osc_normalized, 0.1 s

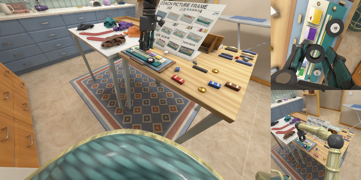R 669 188 903, -1 -1 -100, -92 40 1, 46. Base. Camera 111 30 1135, 62 25 -74, 38 -92 0

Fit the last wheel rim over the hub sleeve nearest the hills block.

[0.007, 0.142, -0.006, 0.000, 0.000, 0.000, 0.34, 0.000, 0.000, 0.000]
